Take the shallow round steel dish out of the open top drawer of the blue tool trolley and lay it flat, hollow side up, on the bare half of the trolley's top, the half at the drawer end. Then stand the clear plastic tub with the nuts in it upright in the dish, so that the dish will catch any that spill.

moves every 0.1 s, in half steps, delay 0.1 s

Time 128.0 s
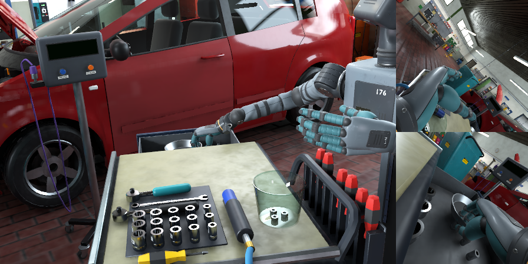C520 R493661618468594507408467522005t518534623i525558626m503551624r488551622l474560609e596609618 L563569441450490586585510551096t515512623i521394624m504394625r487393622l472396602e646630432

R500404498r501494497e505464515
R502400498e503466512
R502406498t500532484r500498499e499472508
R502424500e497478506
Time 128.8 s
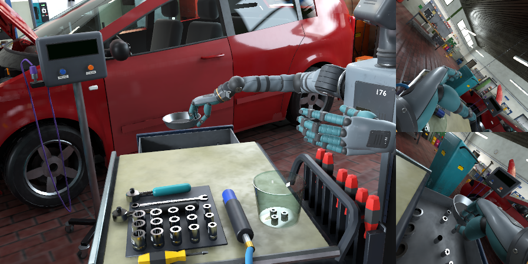C520 R492630618468594507408467522005t518535623i521559626m503551624r488549621l473558609e596598622 L563569441450490586585510551096t515512623i521394624m504394625r487393622l472396602e646630432

hold
R502496498t499532485i498477489m501493496l500498500 L504498498
hold
R508494485502494502500
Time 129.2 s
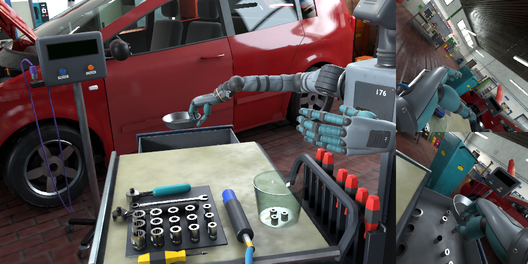C520 R492630618468594507408467522005t518535623i522558626m503551624r488549621l473558609e596598622 L563569441450490586585510551096t515512623i521394624m504394625r487393622l472396602e646630432

R518488462502486502500
R529484437502476502500e520498502
R535484415500468502500i495479490m501494497l499496499e518502500
R538486403500464502500e516500500
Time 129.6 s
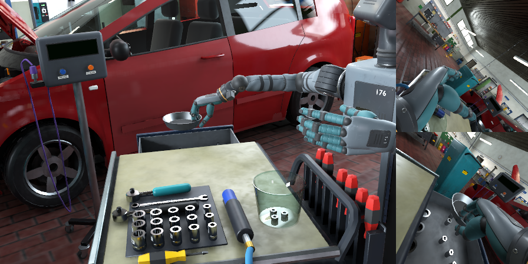C520 R496629610467594505407466512005t517533624i525557625m503550624r488550621l474559610e599598622 L563569441450490586585510551096t515512623i521394624m504394625r487393622l472396602e646630432

R538490401502464500500e512496501
R538492399500462502500e506496501
R540496400500462502500t498532485i501477490m502492496l501498499e500494500
R540498400500462500500e494492501
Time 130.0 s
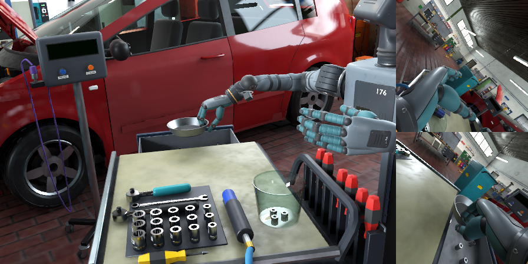C520 R504627587466594496407466485005t517535623i518558625m503551624r488549620l473556609e603597622 L563569441450490586585510551096t515512623i521394624m504394625r487393622l472396602e646630432

R539500397500460500500e486490503
R538500399500462502500t497532484m500493496e480490502
R538500399500462502500e470492499
R538506405500464502500e466488499
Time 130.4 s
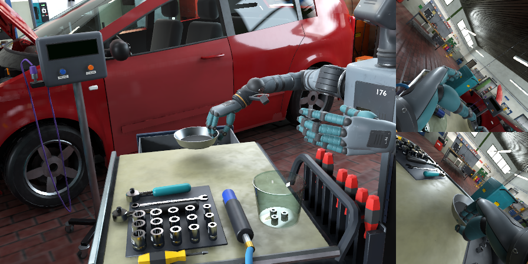C520 R512627565469594487415466459005t517534624i522557626m505551624r488549621l474557609e600595623 L563569441450490586585510551096t515512623i521394624m504394625r487393622l472396602e646630432

R532520419500470502500e462472500
R524534440500478500500e462468500
R513540473e474482497
R505536494498498502500e492498499
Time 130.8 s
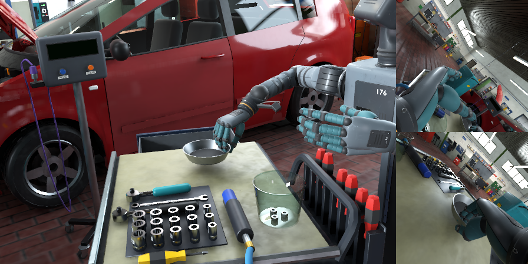C520 R519632547473594481427467440005t517534624i522557626m505551624r488549621l474558609e592590623 L563569441450490586585510551096t515512623i521394624m504394625r487393622l472396602e646630432

R502526502e496504498
R502514502e498502500
Re500504500
Rt496532484l499498500
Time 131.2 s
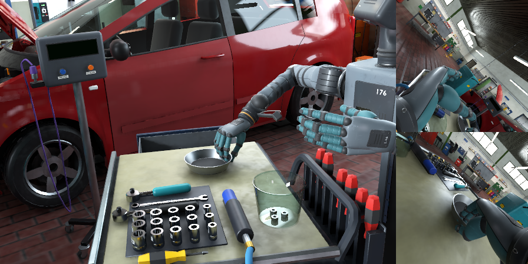C520 R519638546472594479428466440005t517534624i522557626m505551624r488549621l474557609e591590622 L564569441450490586585510551096t515512623i521394624m504394625r487393622l472396602e646630432

hold
hold
R502502500t497517494i499488496m500497498r500499500l500499499
Rt501500500i500499500m500499500r500499500l500500499
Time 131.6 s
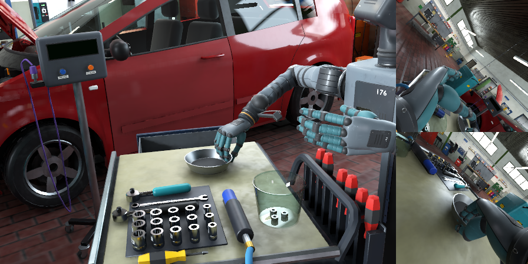C520 R519638546472594480428466440005t517534624i522557626m505551624r488549621l474558609e591590622 L564569441450490586585510551096t515512623i521394624m504394625r487393622l472396602e646630432

Rt500499500i500501500m500501500r500501500l500501500
Rt500499500i500501500m500501500r500502500l500502500
Rt499498500i500501500m500502500r500503500l500502500
Rt499497500i500502500m500503500r500503500l500503500
Rt498491500i500508499m500512500r499513501l500506500
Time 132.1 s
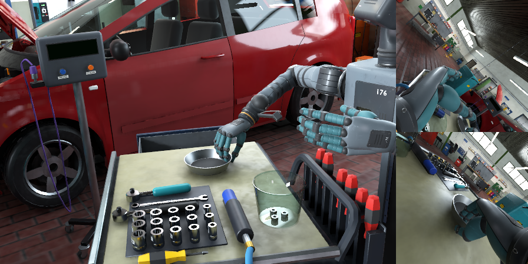C520 R519638546472594479428465440009t518533624i522560626m505553625r488552621l474560609e591590622 L564569441450490586585510551096t515512623i521394624m504394625r487393622l472396602e646630432

Rt498489500i499509498m500513500r500509500l499508500
Rt497489501i499505499r500509500l499507500
Rt497489502r500507500l499504500
R504490504
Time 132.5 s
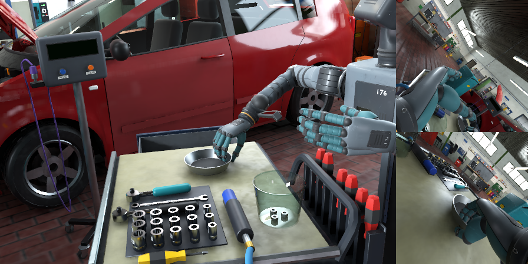C520 R519638546472594479428465440024t516528623i521568625m505566625r488562621l473568609e591591622 L564569440450490586585510551096t515512623i521394624m504394625r487393622l472396602e646630432

R505466507t497490502
R507444511t500502500m499501500
R506434517500502500500t501512498i500497499m499499500e520490504
R497440534500510500500i500498500m500499500l500501500e526498505
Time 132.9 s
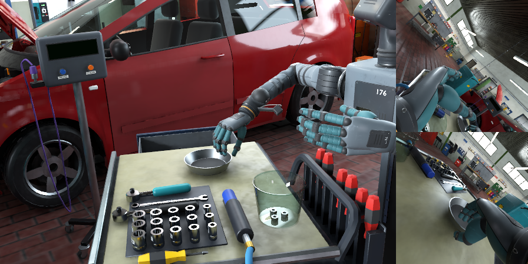C520 R520631547472594479428465440033t514520625i521568625m504567625r487568622l473570609e593588623 L563569441450490586585510551096t515512623i521394624m504394625r487393622l472396602e646630432

R484452559498520502500t501504499i500500501m500501500r500501500l500502500e530502501
R474460580498526502500t500494501i500505501m500505501r500504500l500504500e536500504
R471464587498528502500t500491501i500506500r500505500l500504500e530500501
R471466587498528502500t500492501i500506500m500505500r500505500l500505500e524504500
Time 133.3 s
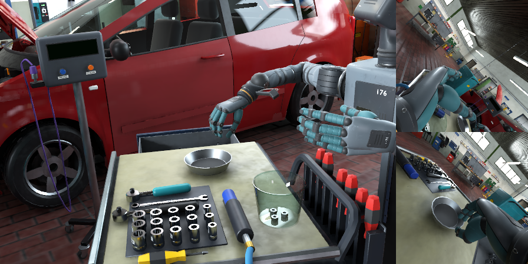C520 R516620559469593482421464451025t515528623i521568626m504568625r487569622l473572609e600588624 L564569441450490586585510551096t515512623i521394624m504394625r487393622l472396602e646630432

R472468582498526502500m500504500e514504499
R477472568498524502500t500496500i500503500m500504500r500503500l500503500
R485480551500518502500t500498500m500502500
R493488531500510500500
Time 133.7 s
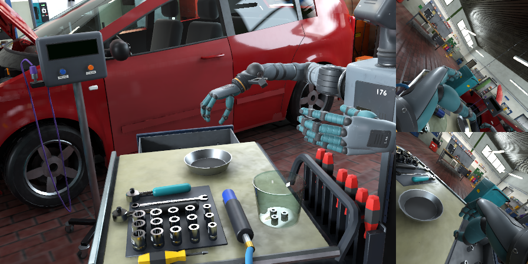C520 R510613577465593487413463468039t515520624i521574626m504574625r487575622l473577609e605589624 L563569441450490586585510551096t515512623i521394624m504394625r487393622l472396602e646630432

R499494512500504500500
R502498502
hold
hold
R502498498 L507498507490498495500t500498501i500501500m500501500r500503500l500502501
